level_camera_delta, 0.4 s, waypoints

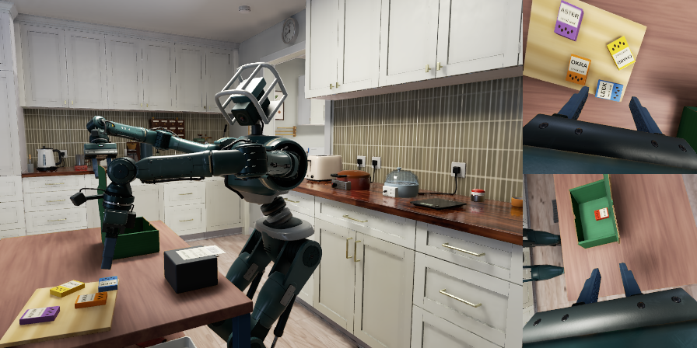R -588 144 1306, 25 88 -40, -86 1 -51, 35. L -362 284 801, -20 98 -7, -38 -1 93, 73. Base. Camera 364, 0 11 99, 100 0 0

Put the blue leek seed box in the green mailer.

R500500500 L501554503500500500500 B500500500
